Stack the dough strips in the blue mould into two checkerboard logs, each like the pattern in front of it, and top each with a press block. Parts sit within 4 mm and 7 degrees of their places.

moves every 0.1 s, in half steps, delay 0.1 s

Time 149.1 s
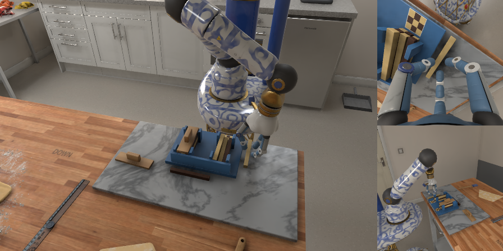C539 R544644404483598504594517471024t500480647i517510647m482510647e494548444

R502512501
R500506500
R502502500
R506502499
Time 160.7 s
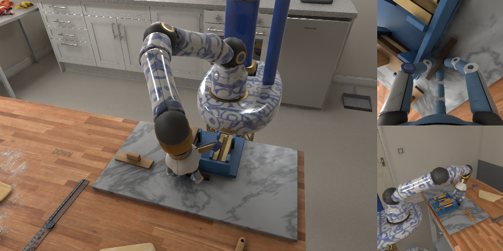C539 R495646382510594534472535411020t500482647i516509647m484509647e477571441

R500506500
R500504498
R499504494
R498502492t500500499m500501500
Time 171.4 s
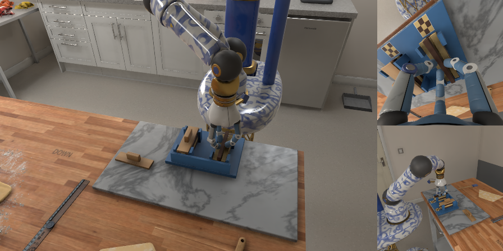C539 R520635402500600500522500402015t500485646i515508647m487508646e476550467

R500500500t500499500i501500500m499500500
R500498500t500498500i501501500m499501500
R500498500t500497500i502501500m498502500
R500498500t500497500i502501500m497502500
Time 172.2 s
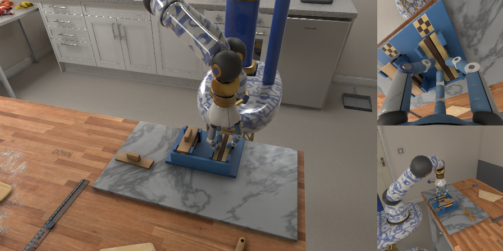C539 R520635402500600500522500402024t500480646i518511647m483510646e476550467

R496478499500498500500m499500500
R487460497500494500500t500497500i502501499m497501500
R462456495500482500500t500496500i503502499m496502500e484508525
R433462496500466500500i503502500e467524531
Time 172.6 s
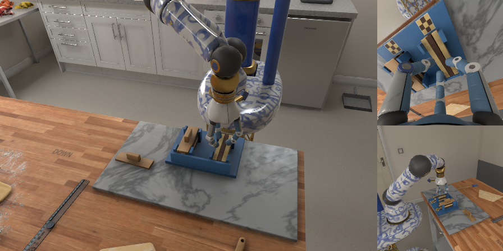C539 R519631402500600500524500403026t500479646i519511647m482510646e476549469

R408476494500448500500t500498500e457538534
R395490493500436500500e454548532
R391498492498432500500e457554527
R391500492498432500500e463552524
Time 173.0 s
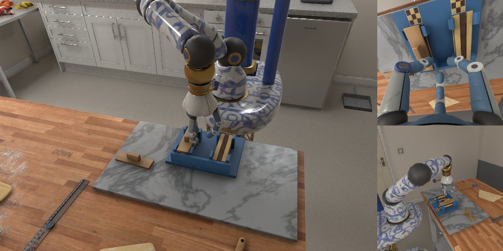C539 R501625401500600500556500417033t500475646i521512647m479512646e468557475

R389502493499430502500e468550518
R389506493499430502500
R389512493499430502500
R391518494499430502500e489522507
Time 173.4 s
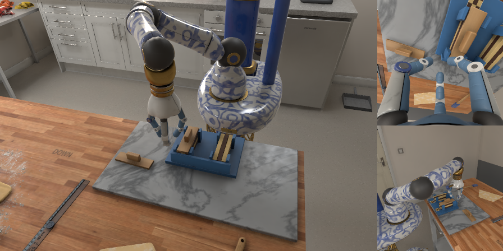C539 R477626400501600499589499455033t500475646i521512647m479512646e460568480

R402528494499434504500e494514500
R416536494499442504500e498506499
R441546496499454502500e496512499
R467546498499468502500e492520500
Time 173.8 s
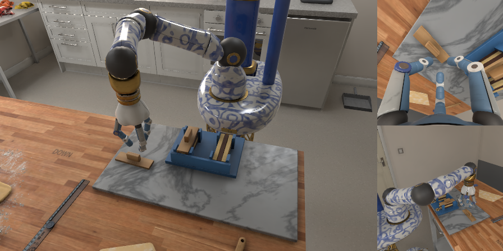C539 R456631399500600500600500501033t500475646i521513647m479512646e458572480

R485530500499484502500
R496510499500494502500
hold
hold
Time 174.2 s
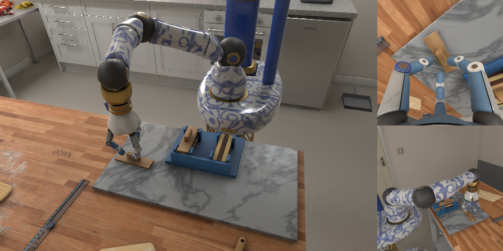C539 R451638399500600500599500516033t500475646i521513647m479512646e457575480

R500508502
R501516504500502500500e503492503
R500526502e506486500
R500528500t500503500i498498500m502499500
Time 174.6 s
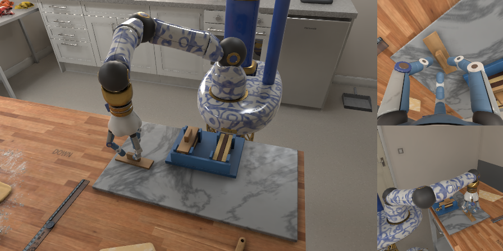C539 R451640399499600500599501516033t500475646i521513647m479512646e457575480

R500522500t500505500i496497500m504498500
R500512500i495497500
Rt500505500i495498500m504498500
Rt500505500i495498500m504498500
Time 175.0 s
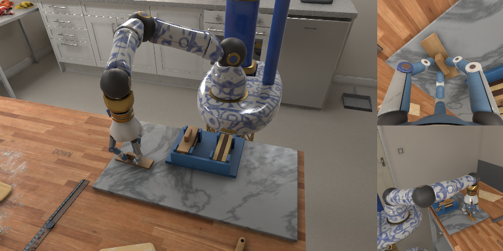C539 R451644399499600500599501515026t500479646i518510647m481511646e457575480

R500500500i496498500m504498500
Rt500501499i497498498m502499499
R500496500t500503498i493495496m505497497
R500478500t500506497i491494495m507497496
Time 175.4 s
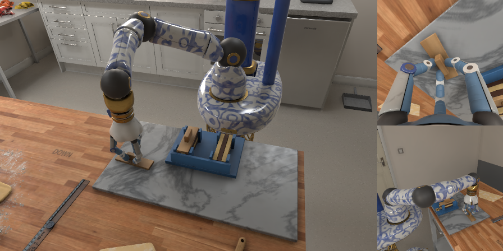C539 R451644399499600500599501515020t500483647i516510647m484509647e457575480

R502456500500502500500
R510432499500514500500i491494495m506499498
R521418501500526500500m505500499
R540424502500538500500i491494496m505501499
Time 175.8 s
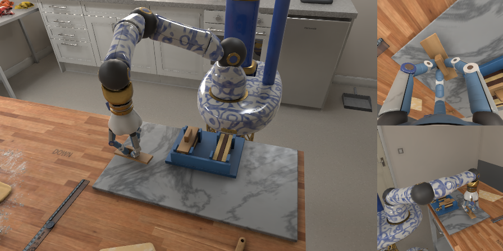C539 R452636399499600500599501511016t500485645i515509647m486506645e459570480

R558438502500546500500
R579460503500552500500
R594478505500558500500
R600490506501560498500
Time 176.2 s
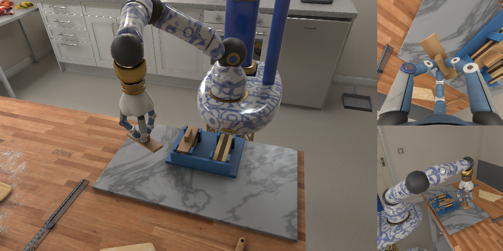C539 R464622399499600499598501479016t500485645i516509647m487507645e465559481

R603498507501560498500e532458494
R605502507500560498500i491493495m505502499e535458491
R607502506500562498500e543454489
R605504507500562498500
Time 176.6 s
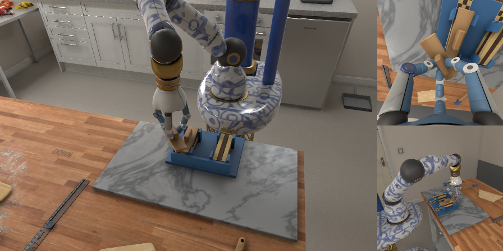C539 R486621400498600499579501439016t500485645i516509647m487507645e473549481

R605506507500562498500
R602512505500560498500i491495495m505498497
R598518504500556498500
R573524502500544498500
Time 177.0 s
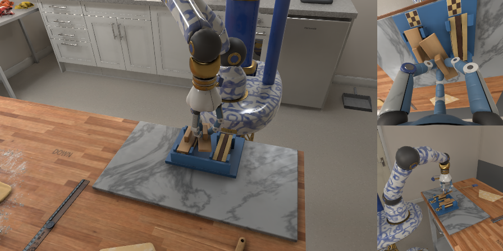C539 R509623401498600499545500410016t500485645i516509647m487507645e485538477

R546526501500528498500
R523518500m504501499
R508506500500504498500
hold
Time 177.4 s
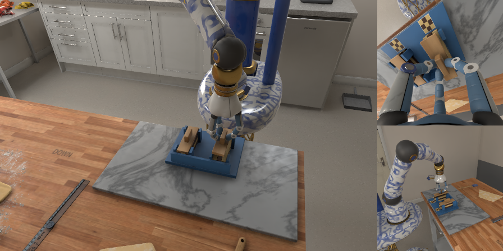C539 R520627402498600499523500403015t500485645i516509646m487505644e492535472

hold
R500510498505498495500
R500520498509500494500i492493496
R500520498507500494500
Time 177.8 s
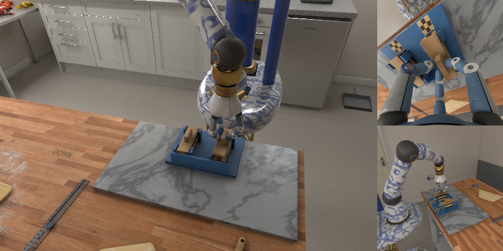C539 R520628402500600500523500403015t500485645i515509646m487506644e491535471

R502514500t500503499i494495497m504501499
R500506500500500500500t500501500i498499499m501500500
R500500500t500499500i500501500m499500500
R500496500t500499500i500501500m498501500
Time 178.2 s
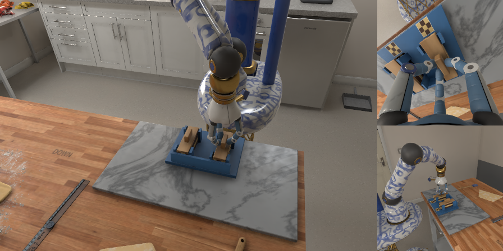C539 R520632402503600504523503403015t500485646i516509647m487506645e489538469

Rt500498500i501501500m498501500
Rt500497500i502501499m497502500
Rt500496500i503502499m497502500
Ri502501500
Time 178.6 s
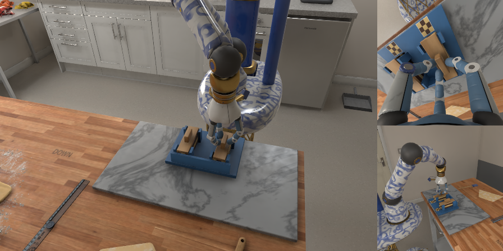C539 R520631402502600503523503403021t500482646i518511647m485507645e489537469

hold
R500496500t500499500m499501501
R500478500t500498500m498502501
R500456500t500495501i502501500m496504502
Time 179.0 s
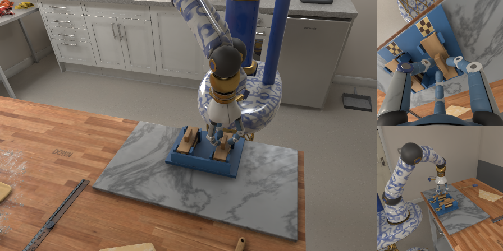C539 R520631402502600503523503403025t500480646i520512647m483508645e489537469

R499432504498500500500t500490501i507504500m491506501
R500416508497500503500t500486501i511506500m487508501e516480539
R500418523t500483500i514508500m485509500
R499432537499500502500i511506500m489507500
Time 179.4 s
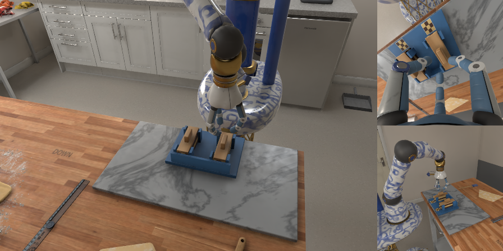C539 R520617402501600502523501403043t500470647i526515647m475514646e492534475

R498458556499500502500
R497480569499500502500m497502500e491500572
R498492565
R497498552500500500500
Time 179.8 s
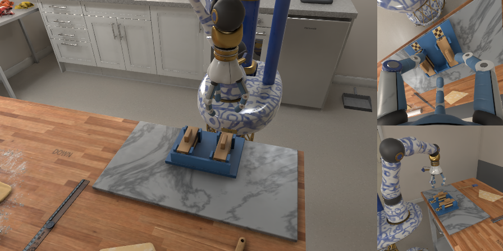C539 R520607413499600499523499403067t500458646i536521647m464520646e493531489

R500500531
hold
hold
hold
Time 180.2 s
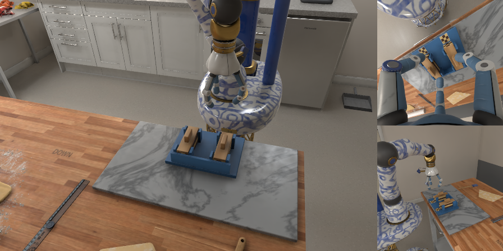C539 R520607421499600499523499403068t500458646i536521647m464521646e491533497

hold
hold
hold
hold
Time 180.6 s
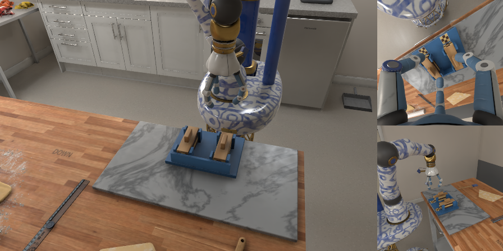C539 R520607420499600499523499403068t500458646i536521647m464521646e491533496

hold
hold
hold
hold
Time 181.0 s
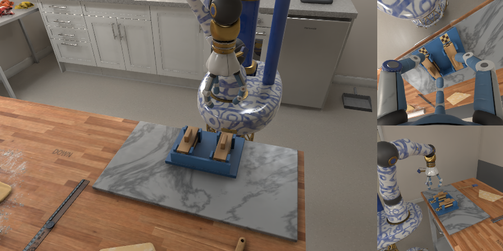C539 R520607420499600499523499403068t500458646i536521647m464521646e491533496

done
